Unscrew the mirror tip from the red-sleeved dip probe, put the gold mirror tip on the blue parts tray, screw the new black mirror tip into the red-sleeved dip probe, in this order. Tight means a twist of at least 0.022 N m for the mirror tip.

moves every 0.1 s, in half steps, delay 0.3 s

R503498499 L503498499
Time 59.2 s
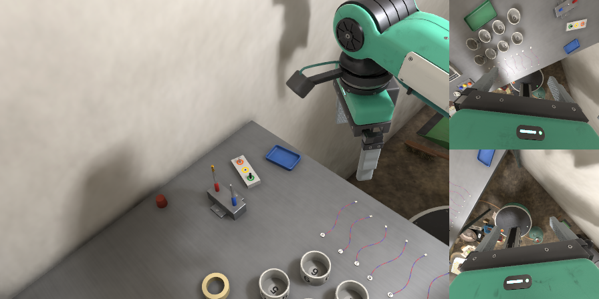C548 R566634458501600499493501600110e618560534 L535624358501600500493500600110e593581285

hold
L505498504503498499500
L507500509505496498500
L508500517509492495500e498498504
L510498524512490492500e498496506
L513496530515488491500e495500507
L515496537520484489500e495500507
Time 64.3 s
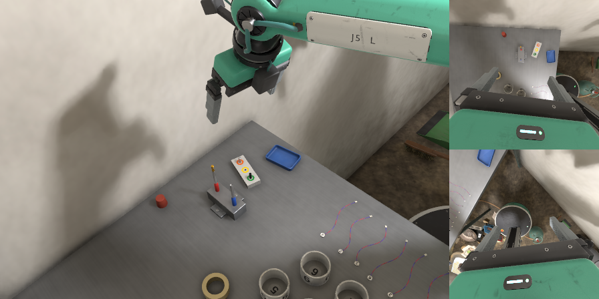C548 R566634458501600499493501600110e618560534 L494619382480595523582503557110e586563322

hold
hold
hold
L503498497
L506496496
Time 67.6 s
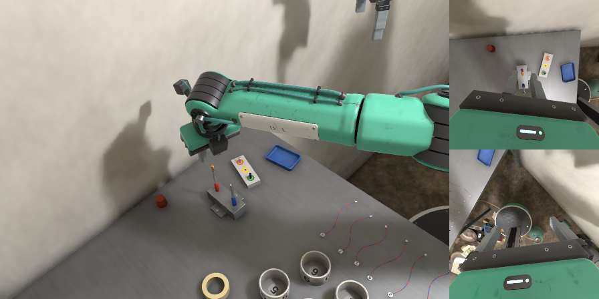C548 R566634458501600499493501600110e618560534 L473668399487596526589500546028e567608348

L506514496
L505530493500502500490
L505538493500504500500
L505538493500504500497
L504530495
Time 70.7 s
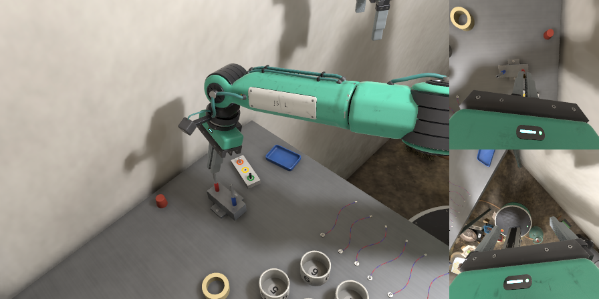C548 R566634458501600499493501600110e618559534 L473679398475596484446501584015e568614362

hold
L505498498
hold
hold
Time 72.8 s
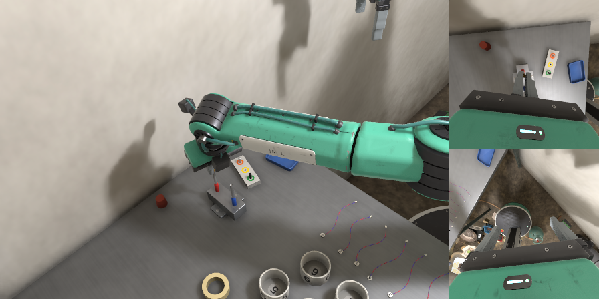C548 R566634458501600499493501600110e618560534 L473679398488596526590500543005e566619346

L503496499499458502500
L503496497501436503500
L503496499502420501500e503470488
L504496500503414499500
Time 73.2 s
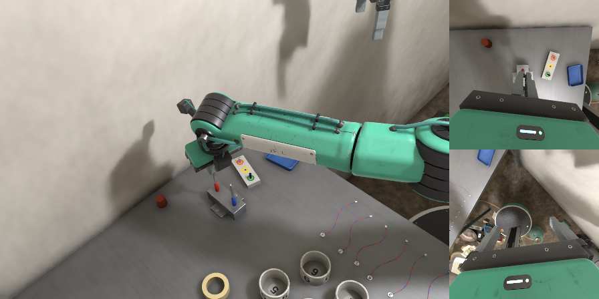C548 R566634458501600499493501600110e618560534 L473679398483596523582500558005e566618343

L504496500501414498500
L504496500503414499500
L504496500503412499500e503496554
L503496499503412499500
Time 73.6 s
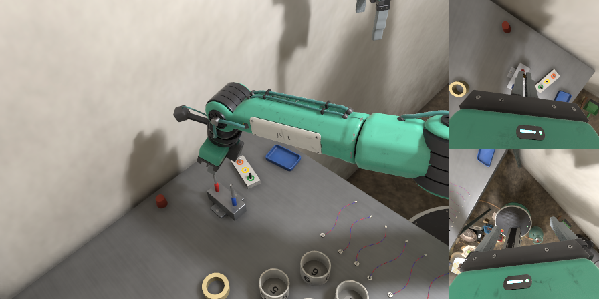C548 R566634458501600499493501600110e618560534 L473679398472596508531501595005e566611342

L503496497503416499500
L505496498502432501500
L503496497500450500500
L505498498500474500500
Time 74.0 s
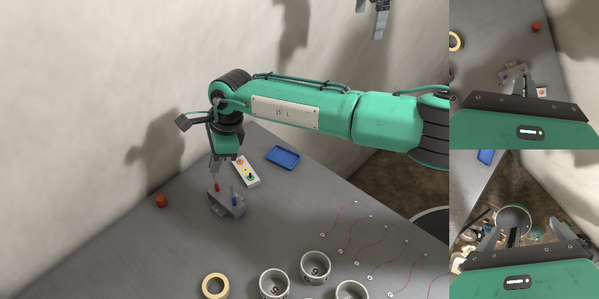C548 R566634458501600499493501600110e618560534 L473679398473596490466500594005e567612354

L505496498502492501500
hold
hold
hold
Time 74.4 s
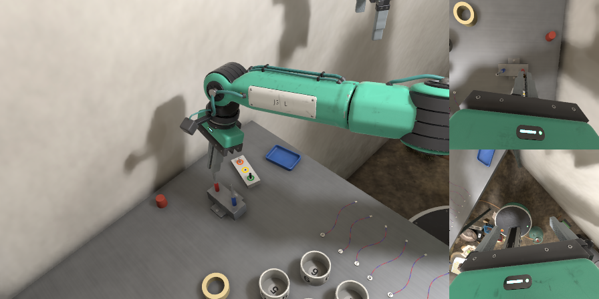C548 R566634458501600499493501600110e618560534 L473679398476596484445500583005e568615361

hold
L505498498500500500510
hold
hold
hold
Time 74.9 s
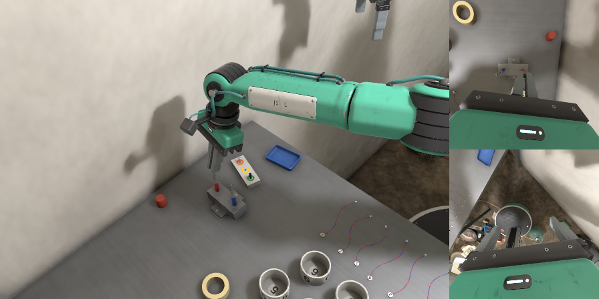C548 R566634458501600499493501600110e618560534 L473679398476596484445500583005e568615361

L503498497500514500500
L503496497499542502500e496480459
L504496495499568502500
L506496496500586500500
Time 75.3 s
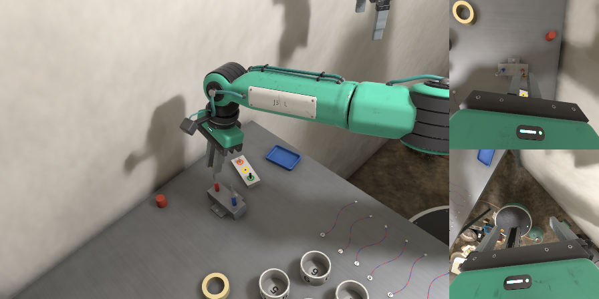C548 R566634458501600499493501600110e618560534 L473679398476596484446500584015e568615362

L505496498502596501500e494500437
L503498497502598501500
L503498497500598500500
L503500497498598499500e498534495
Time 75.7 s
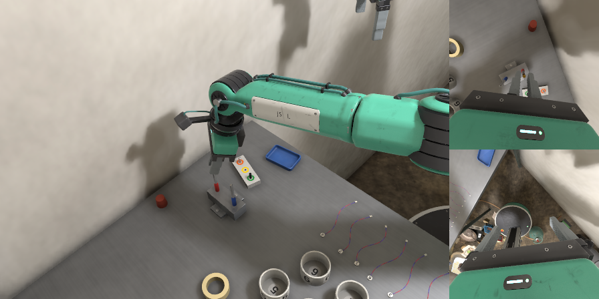C548 R566634458501600499493501600110e618560534 L473678398471596499498501600015e567611349

L503500497499590502500
L503500499499576502500
L503500497500558500500
L505498498500536500500
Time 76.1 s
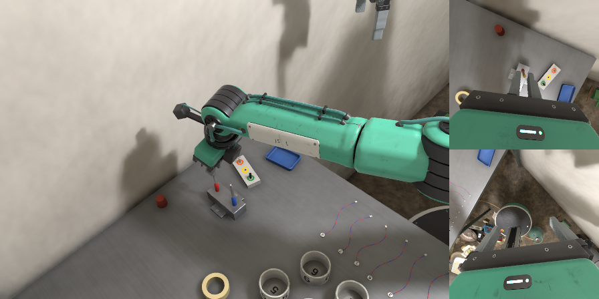C548 R565634458501600499493501600110e617559534 L473678398480596521572500569015e566616340

L505498498499518502485
hold
hold
hold
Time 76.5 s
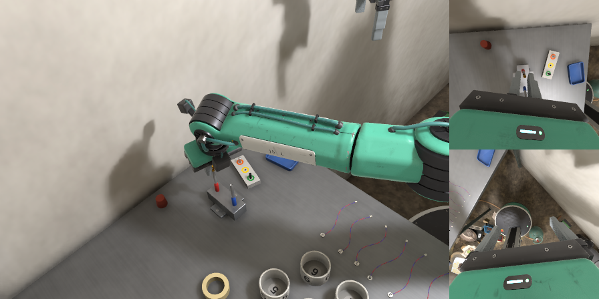C548 R565634458501600499493501600110e617559534 L473679398487596526590500543006e566619345

L503496497500488500500
L503496497500468500500
L503496497502448501500e499484478
L503496497502428501500
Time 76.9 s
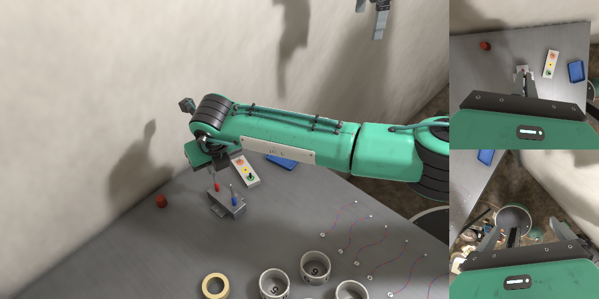C548 R566634458501600499493501600110e617559534 L473679398487596526589500546005e566619345

L505494498500416500500
L504494500501414498500e503474519
L504494500503412499500
L504496500503412499500
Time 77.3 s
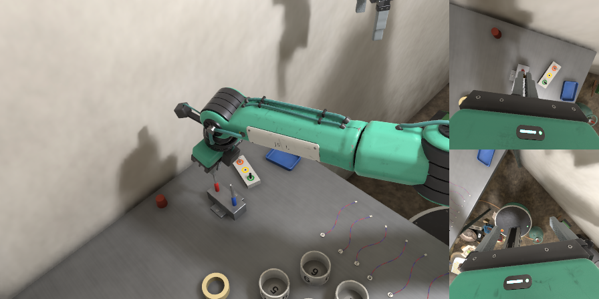C548 R566634458501600499493501600110e618560534 L473679398476596518561500579005e566615340

L505496498503412499500
L505496498501412498500e506512577
L505496498500424500500
L505496498500442500500
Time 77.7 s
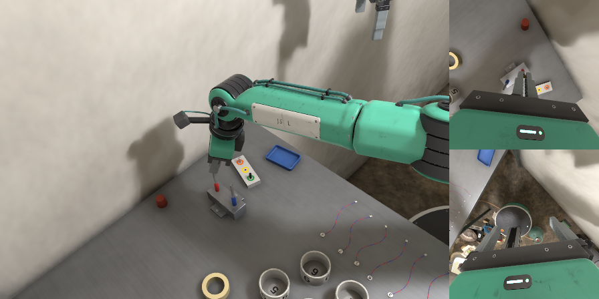C548 R565634458501600499493501600110e618560534 L473679398471596499497500600005e567611345

L505496498502462501500
L506496496502484501500
hold
hold
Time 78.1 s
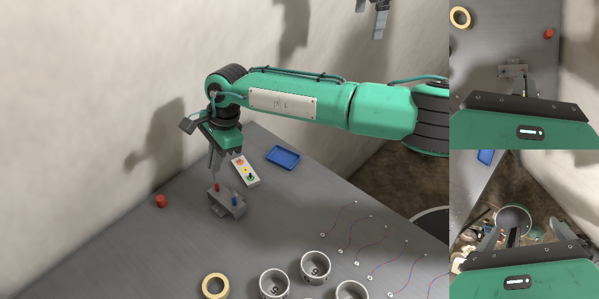C548 R565634458501600499493501600110e618560534 L473679398475596484446500584005e568614361

L505496498498500499510
hold
hold
hold
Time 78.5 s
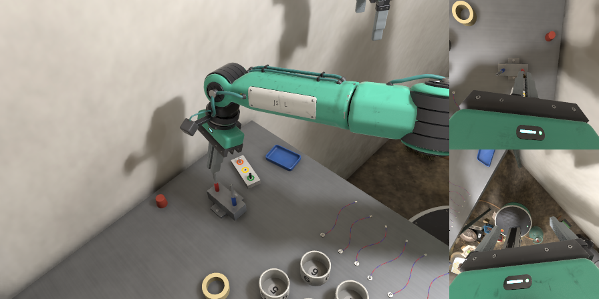C548 R566634458501600499493501600110e618560534 L473679398476596484445500583005e568614361

L506500496502514501500
L505498498502540501500
L504496495499568502500e492478442
L503496497499586502500
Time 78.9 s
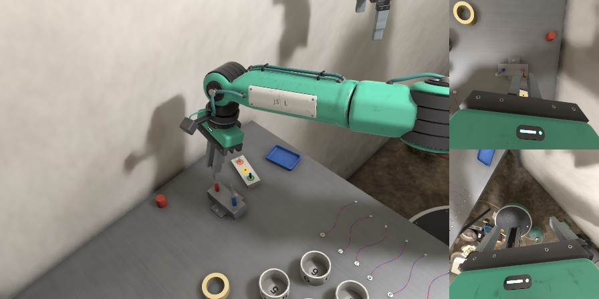C548 R565634458501600499493501600110e618560534 L473679398475596485448500586015e568614360

L503496497500596500500
L503498499500598500500
L503500497500598500500e497524471
L503498497500598500500
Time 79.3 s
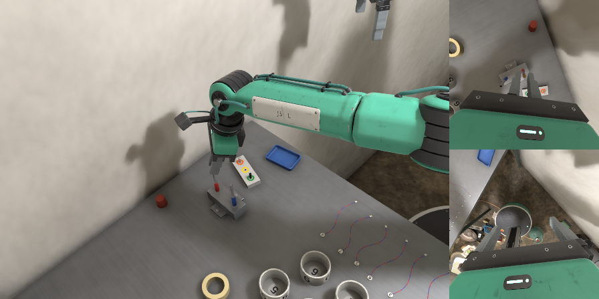C548 R566634458501600499493501600110e618560534 L473678398471596502508500600015e567610345

L503498497499592502500
L503500497499578502500
L503500497500556500500
R503498499 L505500498500534500500
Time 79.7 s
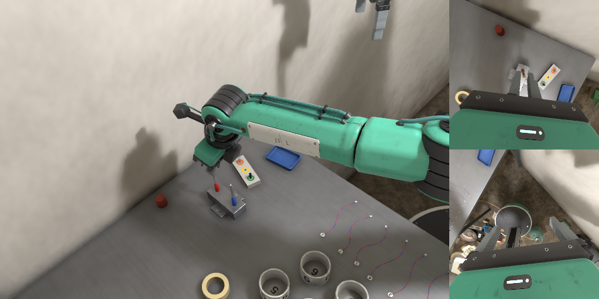C548 R566634458501600499493501600110e618560534 L473678398480596521573500569015e566616340

L505498498500518500485
hold
hold
hold
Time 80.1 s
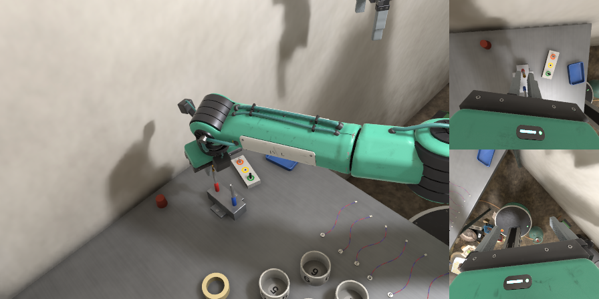C548 R565634458501600499493501600110e618560534 L473679398488596526590499544015e566620345

L505498498500488500500
L505496498500470500500
L504496500500448500500e502480481
L504496500502428501500
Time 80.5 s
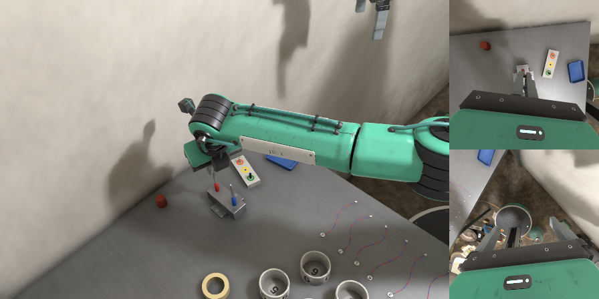C548 R566634458501600499493501600110e618560534 L473679398487596526588500547005e566619345

L504496500503416499500
L504496500503412499500e500476522
L504496500503412499500
L504496500503414499500
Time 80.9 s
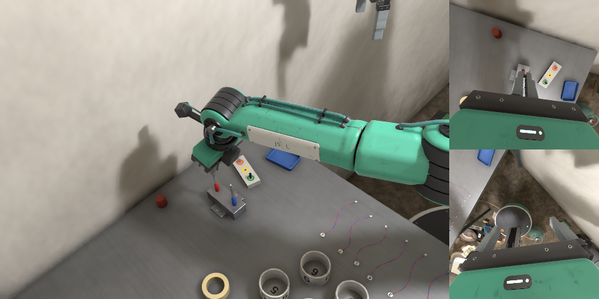C548 R566634458501600499493501600110e618559534 L473679398475596515554501584005e566614340

L504496500503414499500
L504496500503412499500e505512576
L503496499503422499500
L504496500502440501500
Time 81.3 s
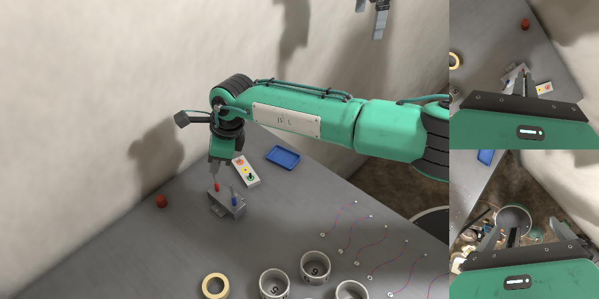C548 R565634458501600499493501600110e618560534 L473679398471596498498501600005e567610345

L503496497502462501500
hold
hold
L503496497502500501500
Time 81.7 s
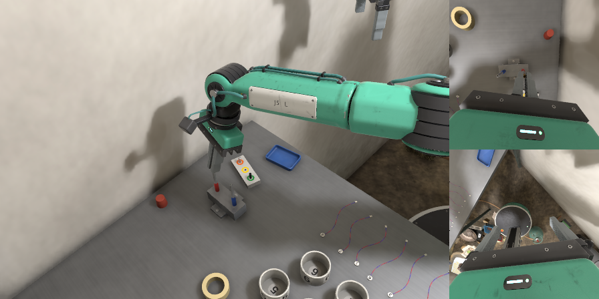C548 R565634458501600499493501600110e618560534 L473678398476596483446501584005e568614362

hold
hold
L505496498501500503510
hold
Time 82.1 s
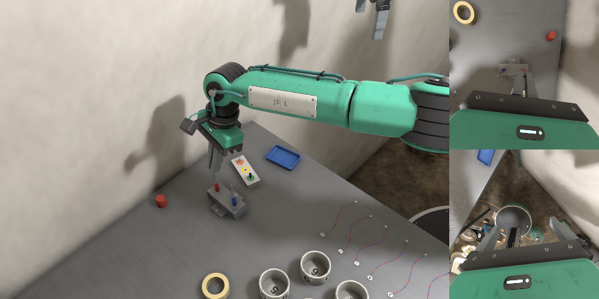C548 R566634458501600499493501600110e618560534 L473678398476596483445501583005e568615362

hold
hold
L503500497500516500500
L503498497500542500500
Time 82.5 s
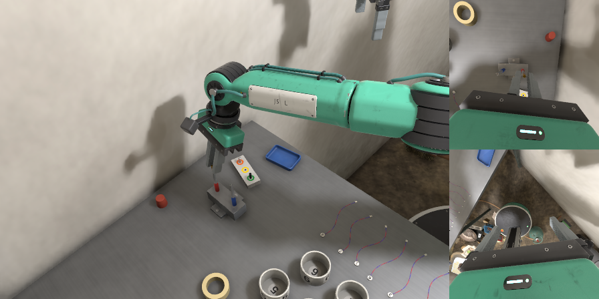C548 R565634458501600499493501600110e618560534 L473678398475596484444500583015e568614361

L504496495500566500500e493482445
L504496495500586500500
L505496498500596500500
L504498500500598500500e498516454
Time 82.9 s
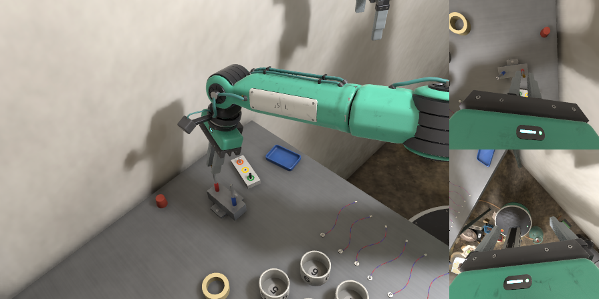C548 R565634458501600499493501600110e618560534 L473679398472596491471500596015e567611353

L503500499500598500500
L503498499499598502500
L503500497499590502500
L502500494500576500500e499530532
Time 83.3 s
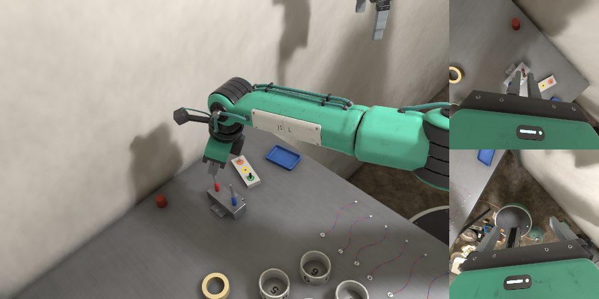C548 R566634458501600499493501600110e618560534 L473678398474596512544500590015e566612341

L503500497500558500500
L504496500499536502500
L505498498500518500485
hold
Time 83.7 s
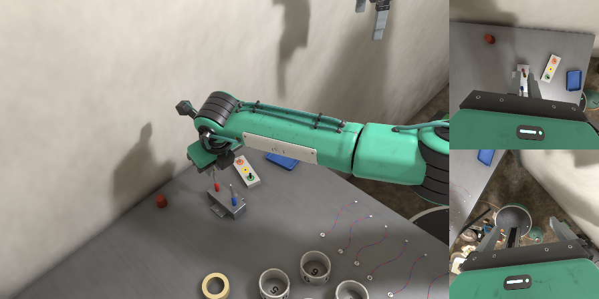C548 R565634458501600499493501600110e618560534 L473678398486596525586500550015e566618344

L505498498
hold
L505498498500488500500
L505498498500468500500
